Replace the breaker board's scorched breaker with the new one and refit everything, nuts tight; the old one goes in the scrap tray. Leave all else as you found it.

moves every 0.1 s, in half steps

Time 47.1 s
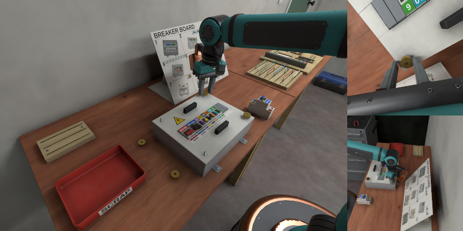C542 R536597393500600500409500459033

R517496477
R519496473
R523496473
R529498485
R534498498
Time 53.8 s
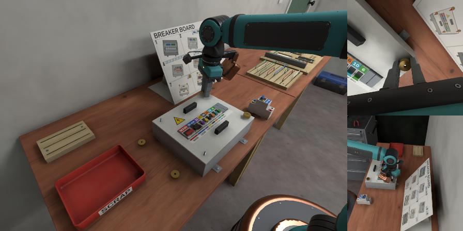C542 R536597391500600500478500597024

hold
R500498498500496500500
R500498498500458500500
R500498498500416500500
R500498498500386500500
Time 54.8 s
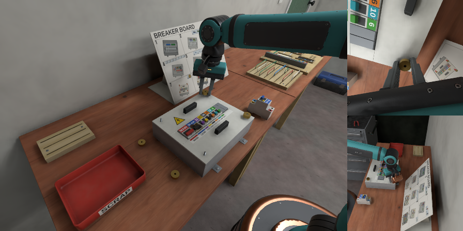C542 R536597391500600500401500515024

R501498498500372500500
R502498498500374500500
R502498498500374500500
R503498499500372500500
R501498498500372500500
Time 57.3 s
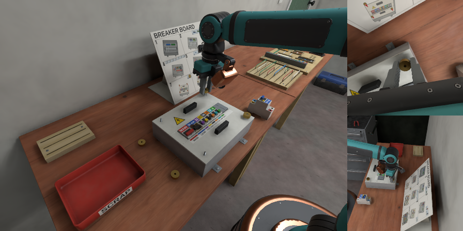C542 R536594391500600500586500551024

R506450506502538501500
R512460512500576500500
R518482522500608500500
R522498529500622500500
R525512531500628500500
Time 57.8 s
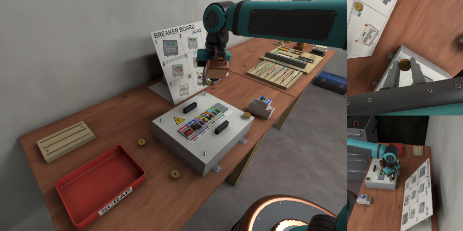C542 R538589396500600500599500489024

R525518530500630500500
R524522527500630500500
R521524528500630500500
R520528525501630502500
R519530524501630501500
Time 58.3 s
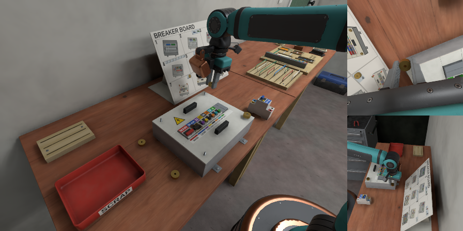C542 R543595402500600500546500411024

R517534518502630501500
R515536517500630500500
R512538512500630500500
R510538512500630500500
R508540507502630500500
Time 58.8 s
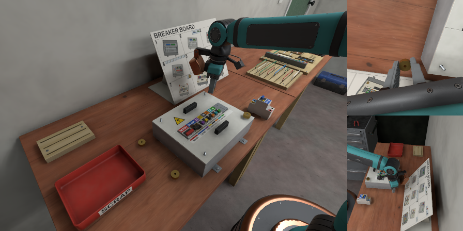C542 R546602406500600500461500408024

R506542504502630499500
R504542502500630500500
R504542501500626500500
R503540499500600500500
R501538498500568500500
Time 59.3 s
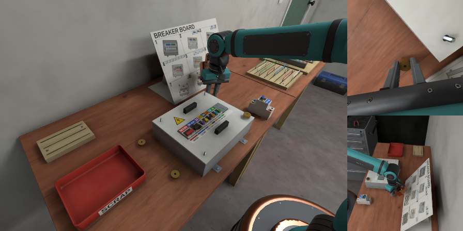C542 R547613407500600500402500482024

R500526498500536500500
R500514498500516500514
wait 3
R502498498
hold
hold
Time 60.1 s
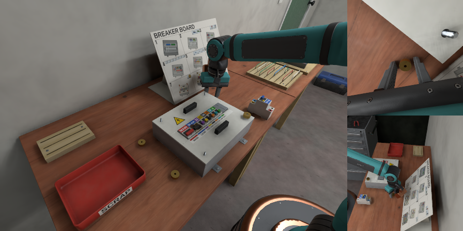C542 R547616407500600500400500493038

R500472496500514500500
R503444492500532500500
R511408473500566500500
R524390446500598500500
R539396410500618500500
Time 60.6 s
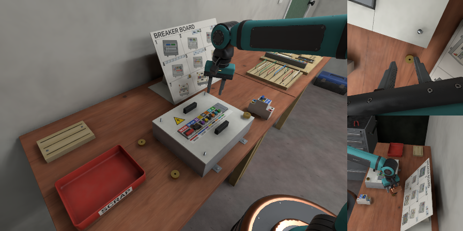C542 R549601402500600500406500535038

R551418381500626500500
R559450363500626500500
R561472358500624500500
R561486360499622499500
R557490366498622499500
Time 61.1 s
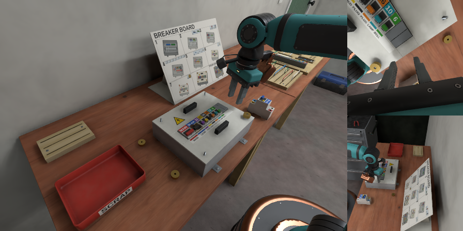C542 R560592376500600501463499593038

R548492388498624499500
R537494413498622500500
R522498446498592500500
R511500473498552500500
hold
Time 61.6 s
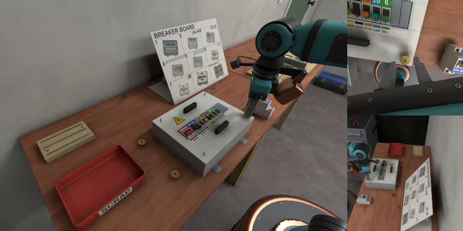C542 R567591359500600500539500592038

hold
hold
R502508499
R502520499
R502528499
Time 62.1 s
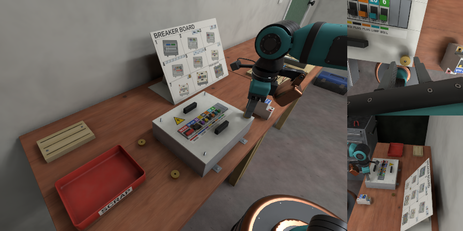C542 R567593359500600500540500592038

R502528499
R502520499
R502512499
hold
hold
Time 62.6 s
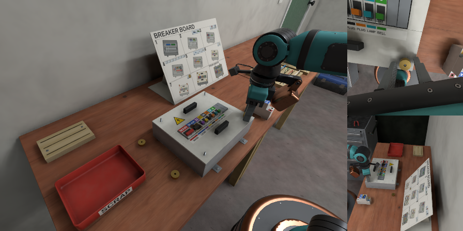C542 R567597359500600500540500592038

hold
R502498499500500500463
hold
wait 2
R502498499500498500500
R502498499500490500500
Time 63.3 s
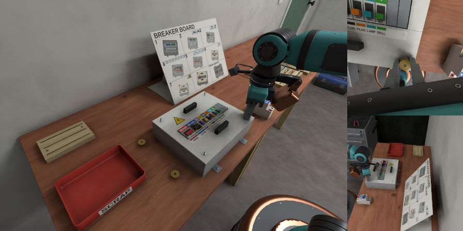C542 R567597359500600500540500592022

R502498499500478500500
R502498499500458500500
R502498499500438500500
R502498499500408500500
R502498498500384500500
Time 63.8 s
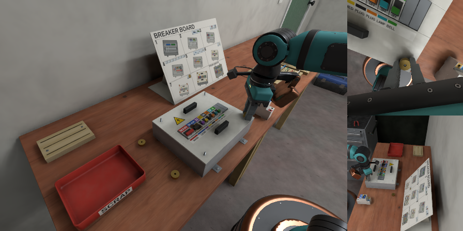C542 R567597359500600500506500600022

R502498498500368500500
R502498498500362500500
R501500498500362500500
R501500498500362500500
R501500499500362500500
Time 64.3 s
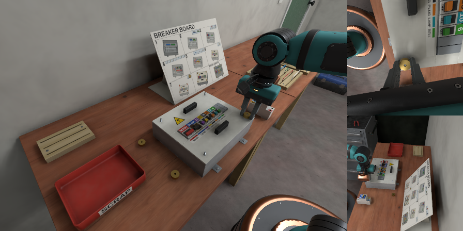C542 R567597359500600500425500566022

R502500499500360500500
R502500499500360500500
R502500498500368500510
R502500498500408500500
R502500498500452500500
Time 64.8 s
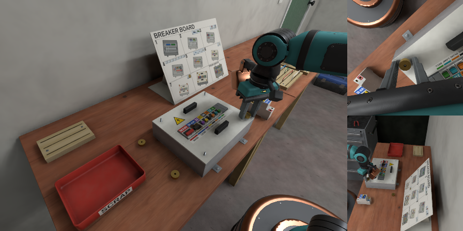C542 R567597359500600500406500465032

hold
R502496501
R501498507
R502498514
R507500510
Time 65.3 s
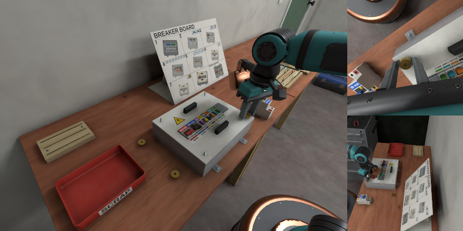C542 R567597360500600500409500459032

R511498500
R513498486
R517498477
R519498473
R525498474
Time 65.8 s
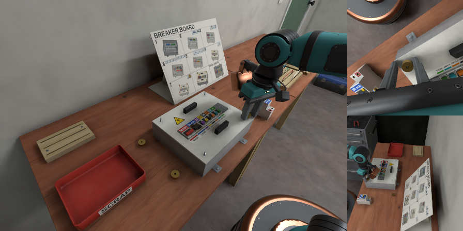C542 R569597358500600500409500459033

R528498486
R534498498
R535498509
R532498517
R522498523
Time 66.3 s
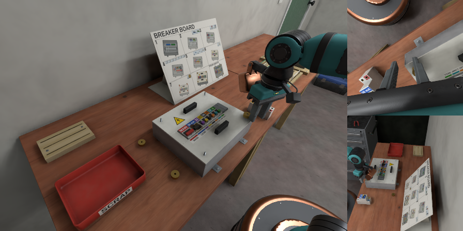C542 R575597357500600500409500459032

R509498528
R499498532
R490498533
R486498531
R485500528
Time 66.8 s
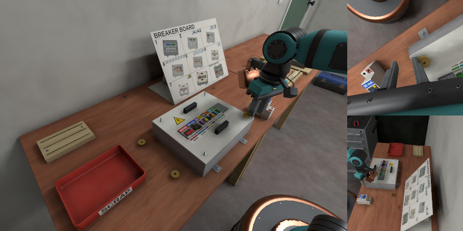C542 R576597363501600500409500459032

R479500521
R475500513
R469500501
R467500490
R472498479
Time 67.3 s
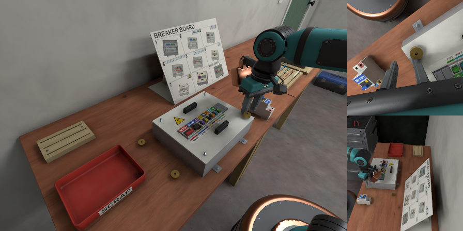C542 R570598366501600500409501459031

R479498473
R492498468
R503498464
R514498464
R519498467
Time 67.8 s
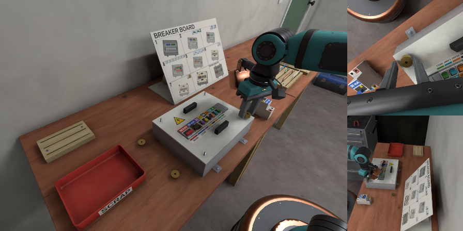C542 R568597360500600500409500459033

R520498470
R523498473
R529498484
R532498497
R534498507
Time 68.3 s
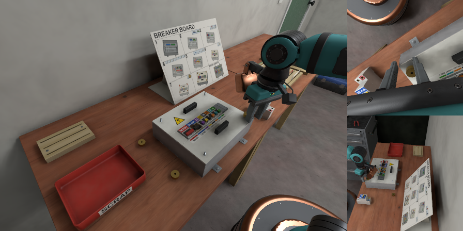C542 R572597355500600500409500459033

R533498515
R525498522
R514498528
R500498533
R490498533
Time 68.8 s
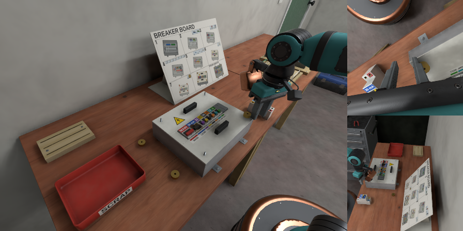C542 R577597360500600500409500459032

R484498530
R485498528
R480500524
R476500515
R470500504
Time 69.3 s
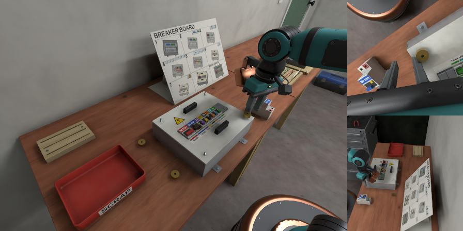C542 R574597366501600500409501459031

R469500490
R471500481
R478498475
R490498469
R503498464
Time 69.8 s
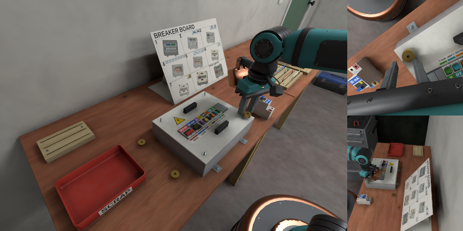C542 R567597364500600500409500459033

R514498464
R516498468
R511498476
R502498486
R495498498
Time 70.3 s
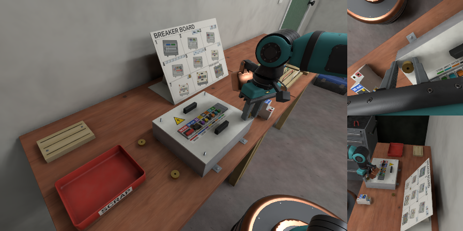C542 R569597358500600500409500459032

R490498507
R492498507
hold
hold
hold
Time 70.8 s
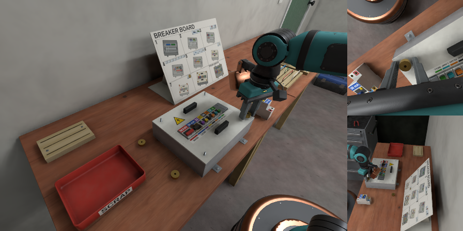C542 R567597359500600500409500459032

R503498499500540500500
R503498499500580500500
R501498498500612500500
R500498498500620500500
R500498498500622500500
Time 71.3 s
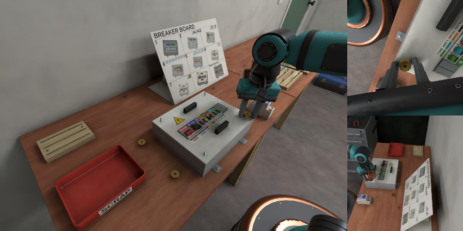C542 R567597359500600500403500522032

R502498500500622500500
R502498499500622500500
R502498499500620500500
R502498499500620500500
R501498498500614500468
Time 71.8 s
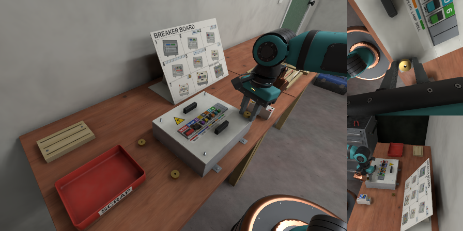C542 R567597359500600500458500591032

R501498498500582500500
hold
hold
R502498498500496500500
R502498498500458500500
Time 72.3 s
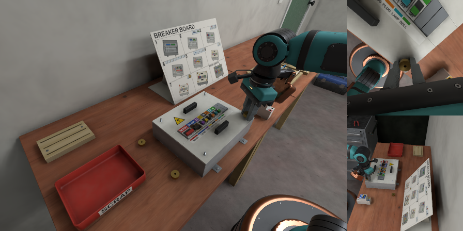C542 R567597359500600500483500599023

R502498498500416500500
R502498499500386500500
R501498498500376500500
R501498498500374500500
R501498499500374500500
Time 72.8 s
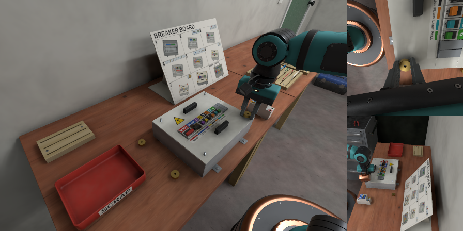C542 R567597359500600500414500551022

R502498499501372502500
R502498499501372502500
R501498498500372500500
R502498498500374500500
R502498498500374500500
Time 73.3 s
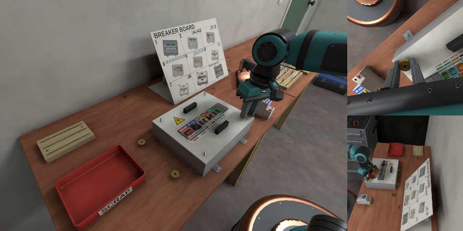C542 R567597359500600500405500468022

R503498499500372500500
R501498498500372500500
R501498498500372500500
R502498499500372500500
R502498499500372500500
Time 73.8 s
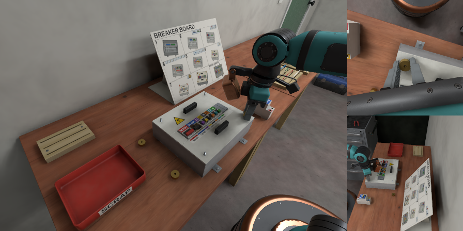C542 R567597359500600500481500402022

R502498499500372500500
R502498498500374500500
R502498498500374500500
R502498499500372500500
R503496499500368500500
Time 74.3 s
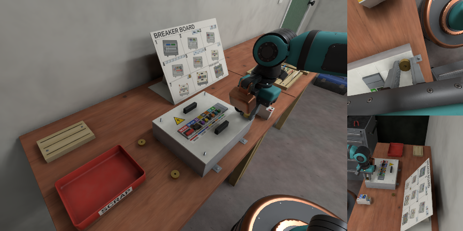C542 R567597359500600500569500428022

R503492500500364500500
R502490499500362500500
R502488499500362500500
R502490499499362498500
R502494500500370498500
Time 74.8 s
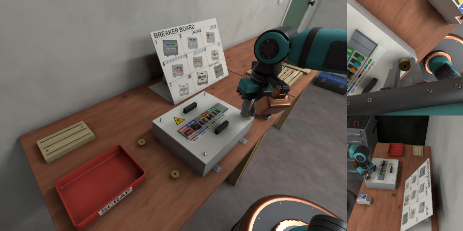C542 R567596359499600500599501512022

R502496498500408498500
R501498498
hold
hold
hold
R502480501502518501500
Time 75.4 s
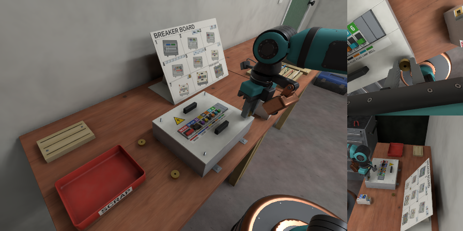C542 R567596359500600500586500550022

R501466505501540503500
R499462522499572502500
R499472539499596502500
R497490552500612500500
R497502556500618500500
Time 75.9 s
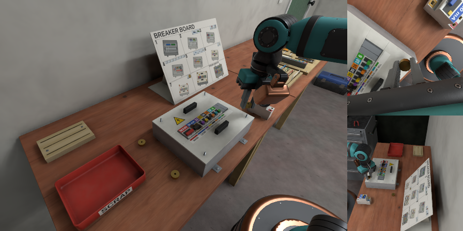C542 R567590364500600500600500500022

R498512558500620500500
R497516558500620500500
R498520556500620500500
R498522555500620500500
R498526552500620500500
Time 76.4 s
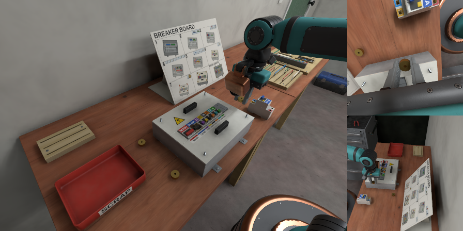C542 R566594376500600499568500427022

R498530552502620501500
R496534547502620501500
R497538543502620501500
R497542538500620500500
R500546532500620500500
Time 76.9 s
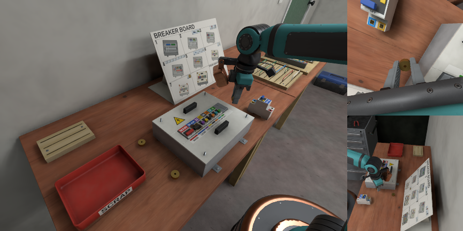C542 R565602387499600500476500403022

R500552525500620500500
R499554518502616499500
R500552510502592499500
R500544503500562500500
R501530498500532500500
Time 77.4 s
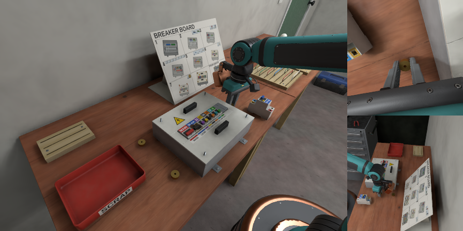C542 R565614392500600500416500446022

R501516498500514500516
hold
hold
hold
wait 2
R501476498500506500500
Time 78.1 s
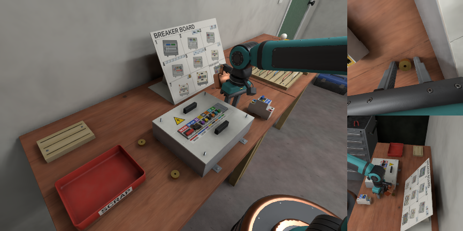C542 R565616392500600500412500452038

R500448496500514500500
R498408487502534501500
R491380473500552500494
R479372449500564500500
R465382422500568500500
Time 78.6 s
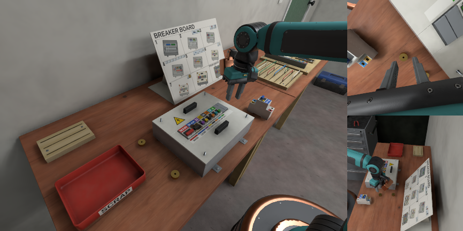C542 R563598388500600500403500477032

R453410394500568500500
R444440374500568500500
R439470362498568500500
R437490358498568502500
R438506363498568502500
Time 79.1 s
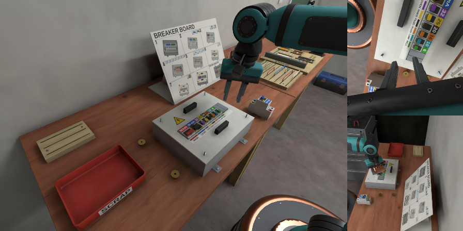C542 R551585362500600501404500528032

R442518373498570501500
R456528403498570501500
R470534436498566501500
R487526467498546501500
hold
